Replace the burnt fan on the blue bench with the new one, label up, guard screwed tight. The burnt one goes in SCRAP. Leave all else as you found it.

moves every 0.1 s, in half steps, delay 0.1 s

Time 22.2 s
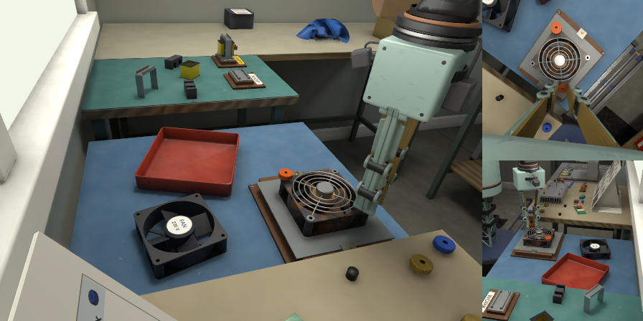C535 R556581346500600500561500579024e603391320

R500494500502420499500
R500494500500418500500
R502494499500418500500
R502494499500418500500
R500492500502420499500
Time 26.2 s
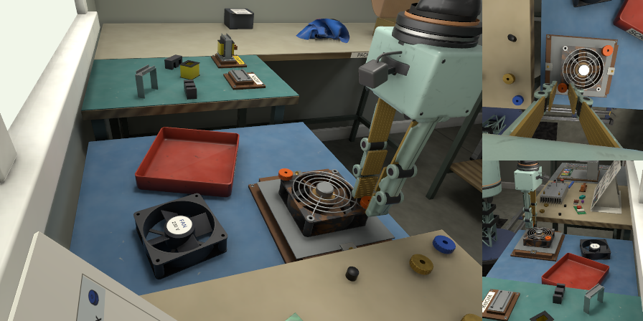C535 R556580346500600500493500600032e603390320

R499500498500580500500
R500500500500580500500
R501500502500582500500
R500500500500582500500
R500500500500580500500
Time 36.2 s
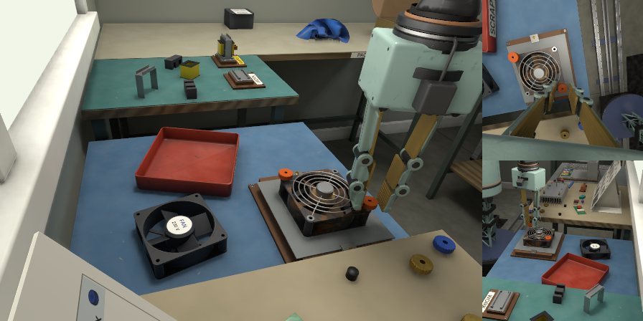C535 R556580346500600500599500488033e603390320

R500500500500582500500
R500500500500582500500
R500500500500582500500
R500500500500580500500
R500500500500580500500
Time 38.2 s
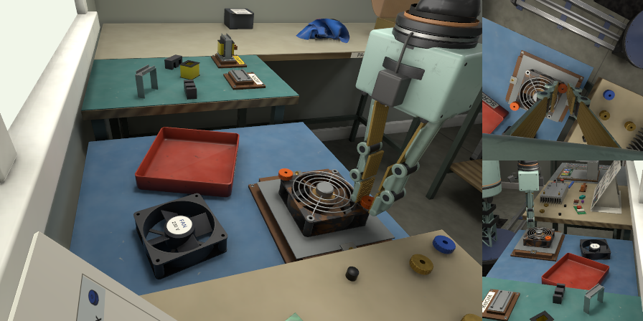C535 R556580346500600500560500420024e603391320

R500496500500418500500
R500494500500420500500
R500494500500420500500
R500494500500418500500
R500494497500418500500
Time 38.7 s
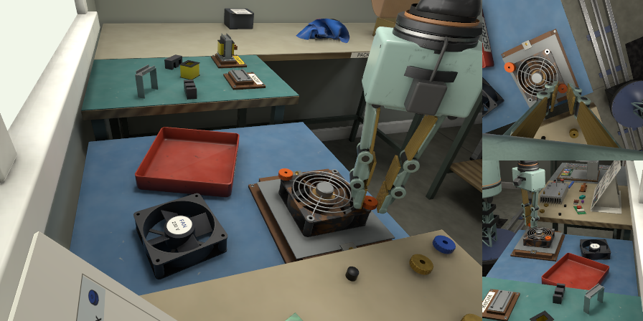C535 R556580347500600500600500492024e603390320

R502492499500420500500
R502492499500420500500
R502492499500418500500
R502492499502418499500
R502490499500418500500
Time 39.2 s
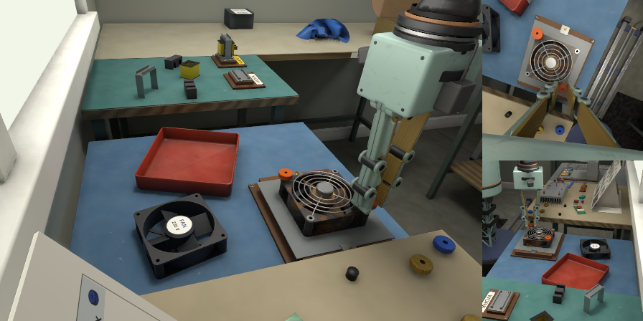C535 R556580347499600500582500557024e603390320

R502490499499440498500
R502490499500474500500
hold
R500502500
hold
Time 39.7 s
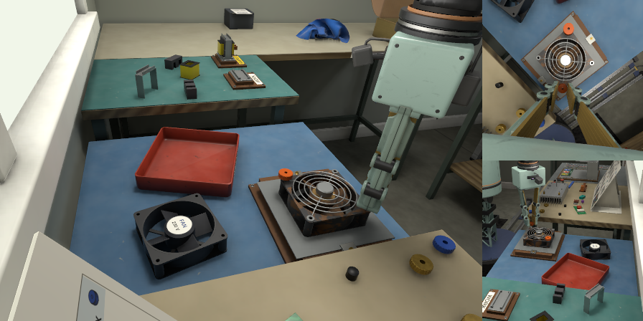C535 R556579346499600500551500586024e604389320

R500492500500504500500
R500478500502510499500
R492472496502524499500
R478474492502540499500
R461482488499554498500
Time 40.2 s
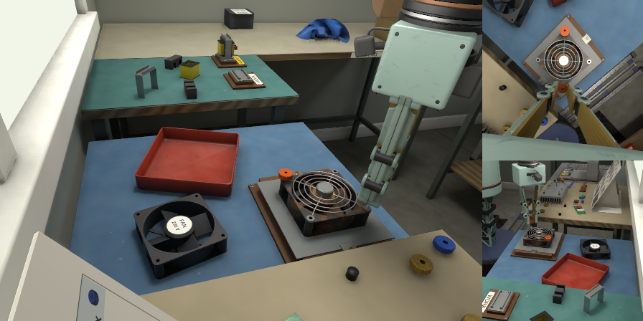C535 R556575346500600501559499581024e605387318

R445486484499564498500
R435494482500568500500
R431498477501568502500
R428498477501570504500
R427498478501570504500
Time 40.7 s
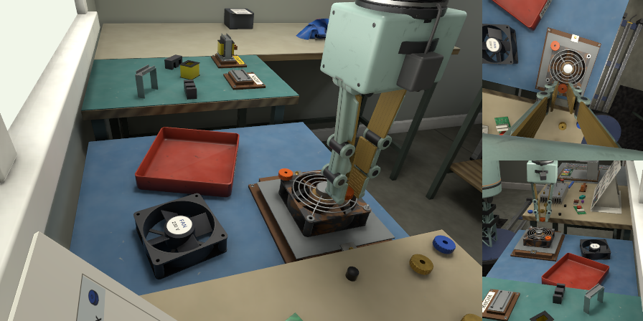C535 R539572341502600501596498528024e598391311

R429502478500570503500
R432506479500570503500
R435512479501570504500
R441520482501572504500
R449528486501572504500
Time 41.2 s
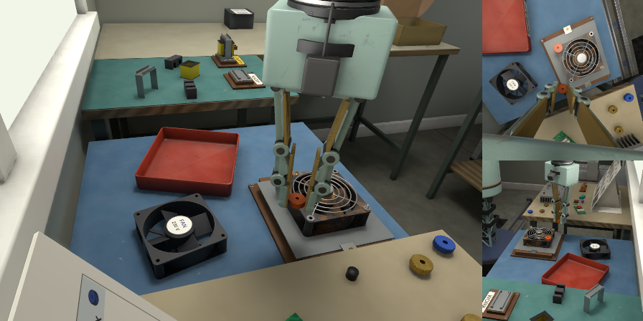C535 R522573336502600500595498469024e591399307

R457536486500572503500
R464544488500572503500
R472552492501574502500
R481556495501570504500
R489558496501562504500
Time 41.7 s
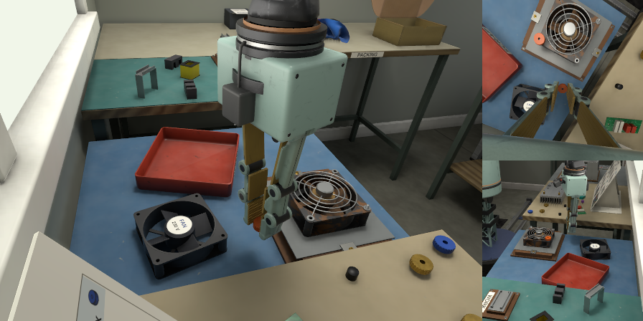C535 R511583333503600500554498416024e584412305

R496550498501546504500
R499538498501526504500
R501528502501512502500
R501524502501504502500
R500516500
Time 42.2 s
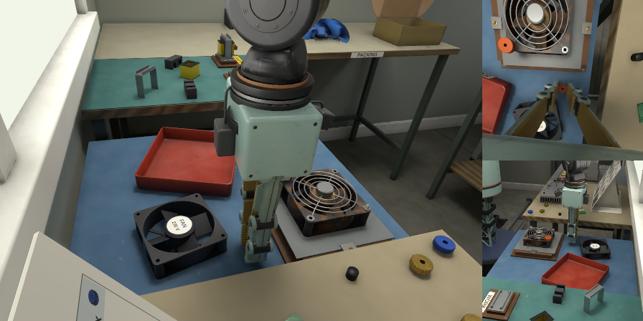C535 R510595332500600500520500402024e581420306

hold
R500504500
hold
R500504500500500500517
hold
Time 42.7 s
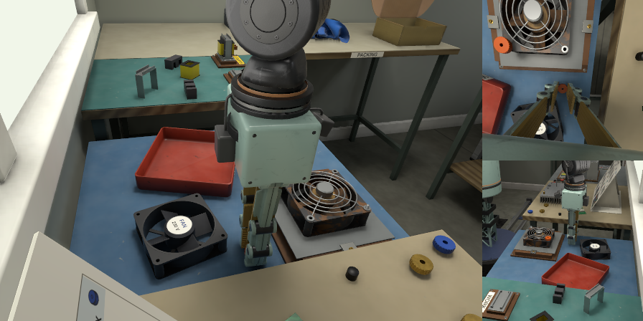C535 R510597332500600500520500402024e580422306

R500500500
R500498500
hold
hold
hold
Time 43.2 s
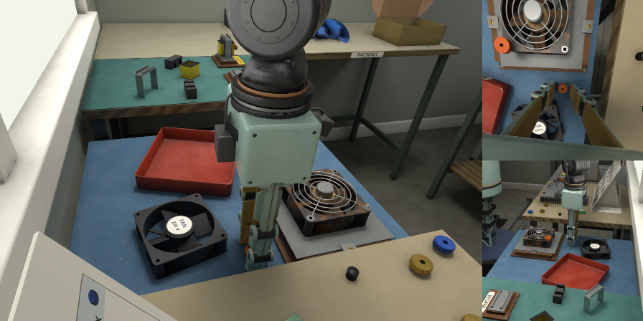C535 R510597332500600500520500402042e580421306

hold
R500486500
R500468500499500498500
R500444500
R503430503499498498500
R509412516
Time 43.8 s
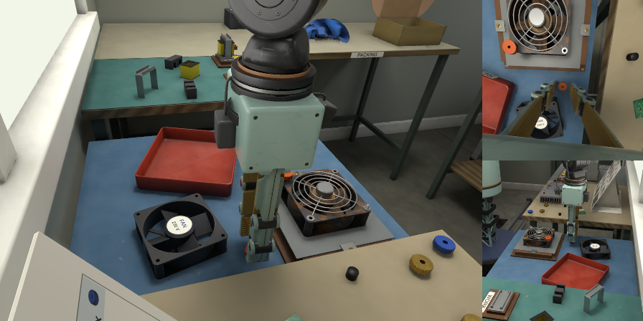C535 R510588332500600500520500402042e583413305

R514406532500496500500
R524420556499496498500
R535444575499496498500
R539476593499496498500
R543496597499496498500
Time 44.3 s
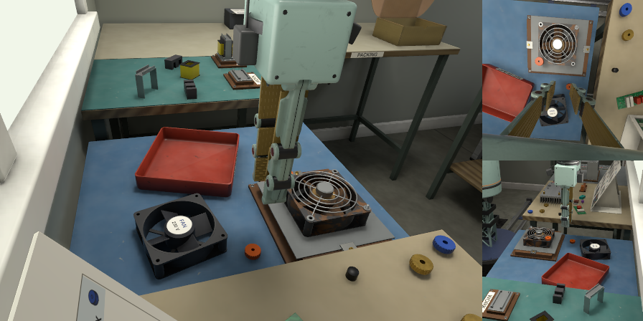C535 R515569343500600500523500403042e592401310

R538516586
R531524568502498499500
R516522541
R507520518503498500500
R500512503
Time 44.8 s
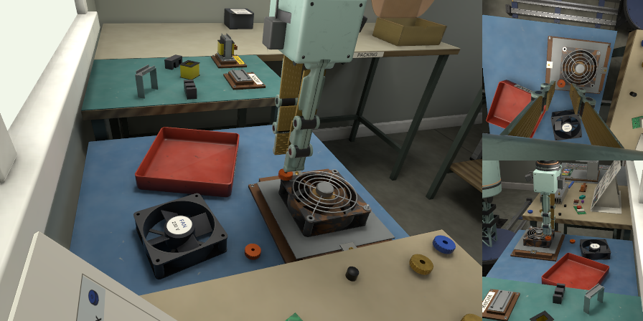C535 R524572363500600499525499403042e597404324

hold
hold
hold
R502508499502518499500
R502516499500538500500
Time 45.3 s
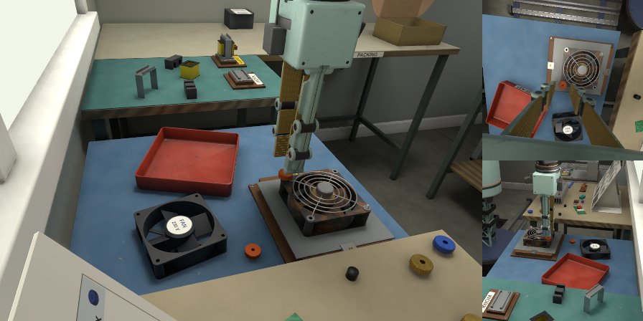C535 R524574364500600500525500403042e596405324

R499526498500558500500
R500528500501568502500
R498524501501560502500
R500516500500544500472
R500508500500524500500
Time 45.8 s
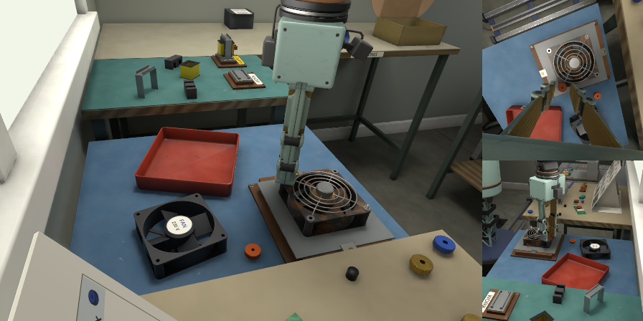C535 R524580364500600500477500403042e594409324

hold
hold
hold
hold
hold
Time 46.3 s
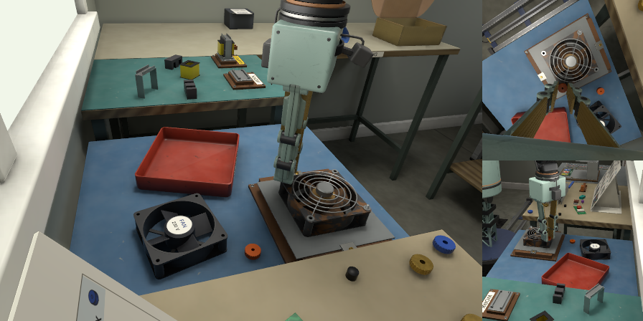C535 R524581364500600500467500406024e594409324

hold
R500500500500498500500
R500500500500490500500
R500500500500462500500
R499500498500434500500
R499500498500422500500
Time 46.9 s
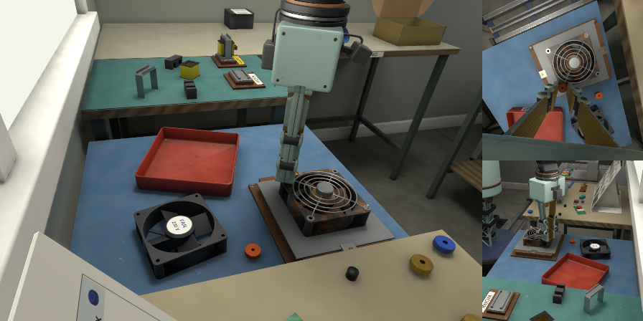C535 R524581364500600500486500401024e594409325

R499500498500420500500
R500500500500418500500
R500500500500418500500
R500500500502418499500
R499500498502420499500
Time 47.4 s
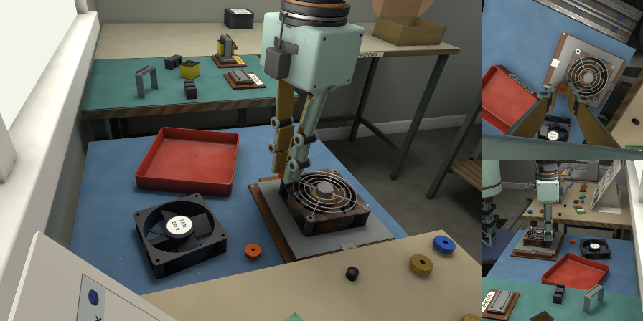C535 R524581364500600500558500419024e594409325

R499500498500420500500
R500500500498418501500
R500500500500418500500
R500502500502420499500
R499500498502420499500
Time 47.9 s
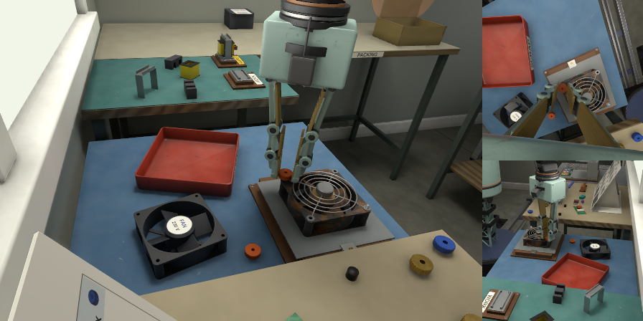C535 R524580364500600500598500482024e594409325

R499500498500418500500
R500500500499418498500
R500500500499418498500
R500500500500420500500
R499500498500420500500
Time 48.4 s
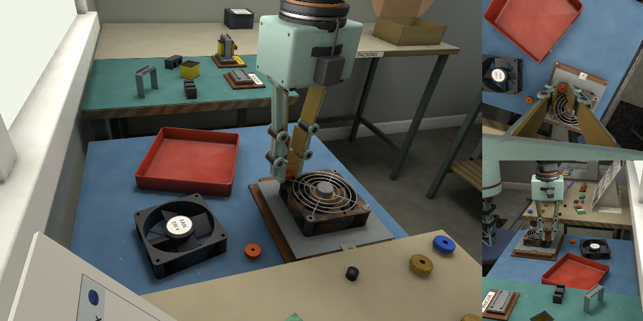C535 R524580364500600500583500555024e594409325

R499502498500418500500
R499502498500418500500
R500502500500420500500
R500502500500420500500
R499502498500418500500
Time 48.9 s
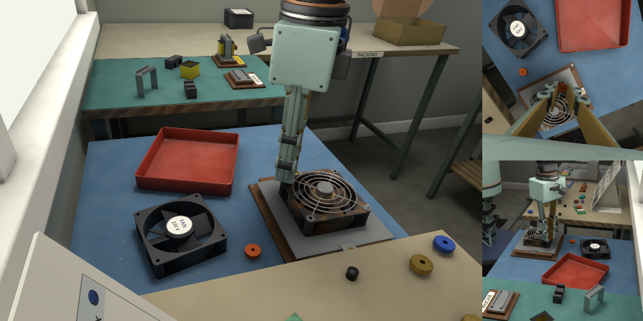C535 R524580364500600500514500599024e594409325

R499502498500418500500
R499502498500420500500
R499502498500420500500
R499502498500418500500
R499502498500418500500
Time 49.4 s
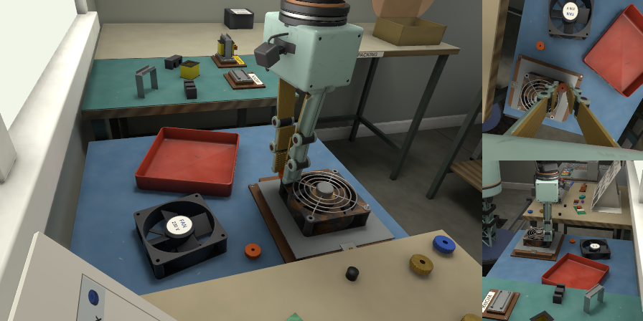C535 R524580364500600500441500581024e594409325

R499502498500420500500
R499502498500420500500
R499502498500418500500
R499502498500418500500
R499502498500418500500
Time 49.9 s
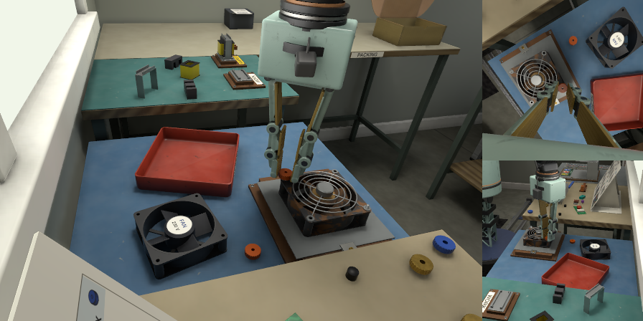C535 R524580364500600500403500525023e594409325

R499502498500420500500
R499502498500420500500
R499502498500418500500
R499502498500418500500
R499502498500420500500
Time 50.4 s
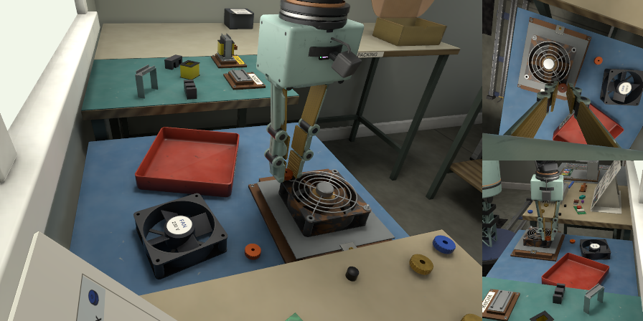C535 R524580364500600500413500450023e594409324

R499502498500444500500
R499502498500476500500
hold
hold
R499500498500504500510
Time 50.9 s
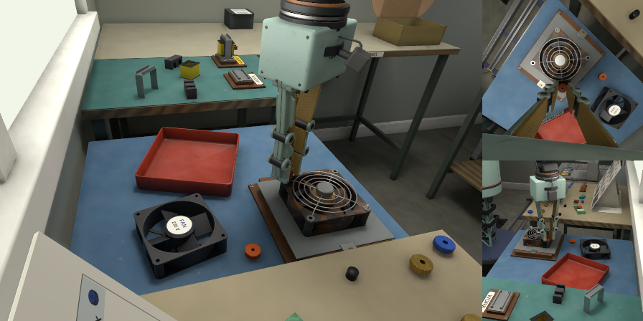C535 R524580364500600500434500425023e594409325

R499500498500510500509
R499500498500538500500
R499500498500566500500
R500500500500580500500
R501500502500582500500
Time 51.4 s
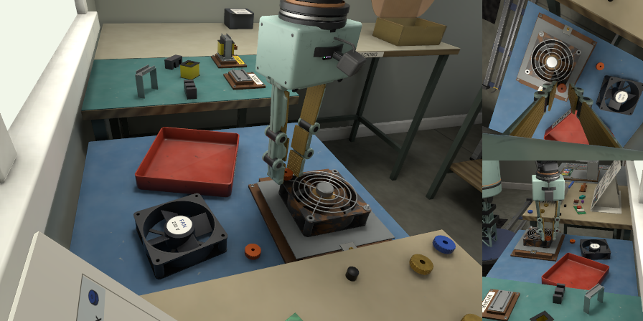C535 R524580363500600500413500451033e594409324

R501500502500582500500
R500500500500582500500
R500500500500582500500
R500500500500580500500
R500500500500580500500
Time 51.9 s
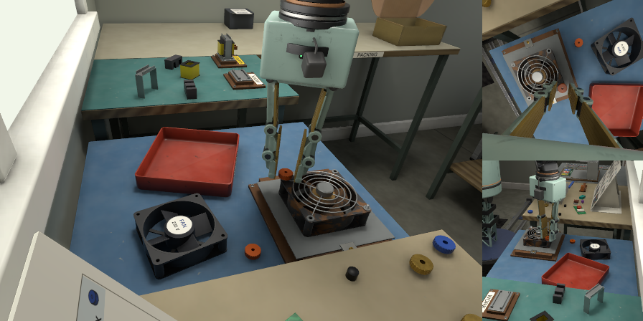C535 R524580364500600500406500533033e594409324

R500500500500580500500
R500500500500582500500
R500500500500582500500
R500500500500580500500
R500500500500580500500
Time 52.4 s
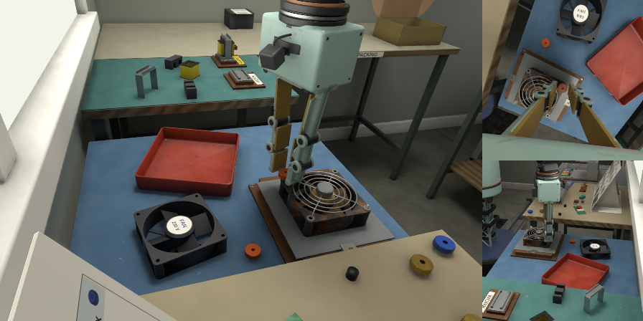C535 R524580364500600500449500586033e594409324

R500500500500582500500
R500500500500582500500
R500500500500580500500
R500500500500580500500
R500500500500582500500
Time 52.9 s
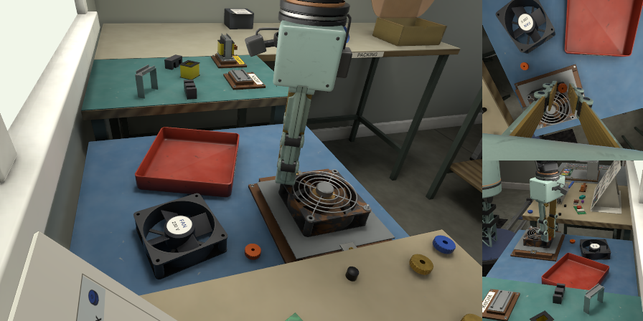C535 R524580364500600500523500597033e594409324

R500500500500582500500
R500500500500580500500
R500500500500580500500
R500500500500582500500
R500500500500582500500
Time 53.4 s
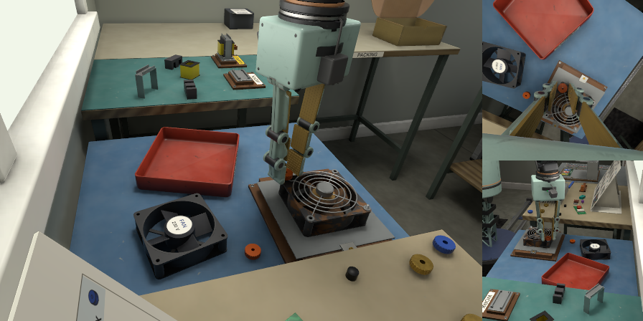C535 R524580364500600500584500554033e594409324

R500500500501580502500
R500500500501580502500
R500500497500580500500
R500500500500582500500
R500500500500580500500
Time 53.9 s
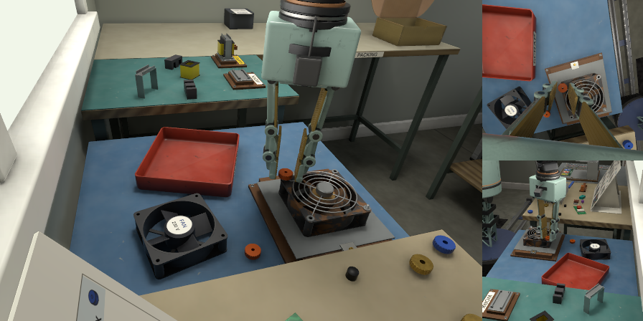C535 R524580363500600501598500481033e594409324

R500500500500580500500
R500500500500582500500
R500500500500582500500
R500500500498582501500
R500502500500580500500
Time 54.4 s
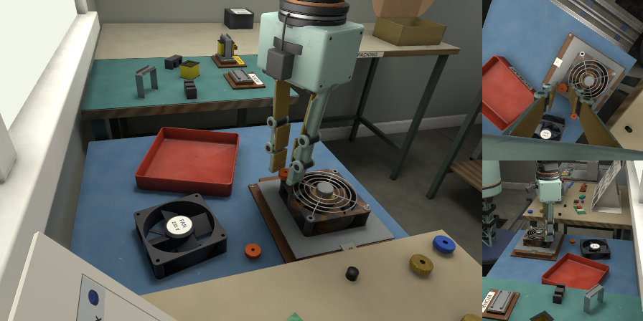C535 R524580364500600500557500418033e594409324

R500502500500580500500
R499500498501580502500
R500500500501582502500
R500500500500580500487
R500502500500556500500
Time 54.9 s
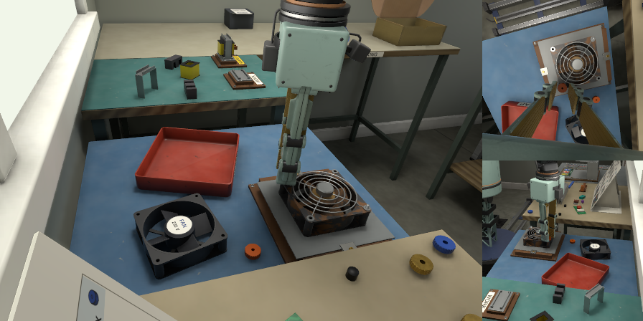C535 R524580363500600501484500401033e594409324

R500500500500520500500
R500498500500476500500
R500498500500440500500
R500498500500422500500
R500498500500418500500
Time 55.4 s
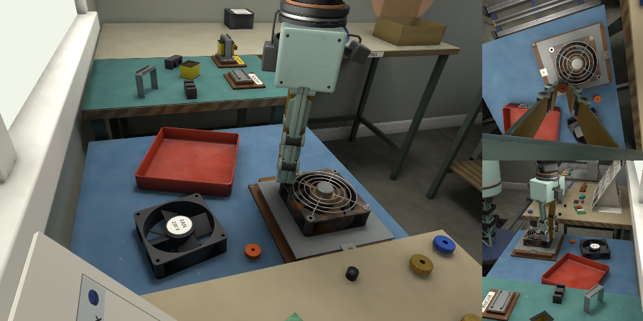C535 R524581364500600500496500400024e594409324

R500498500500418500500
R499498498500420500500
R499498498500420500500
R500496500500420500500
R500496500500418500500
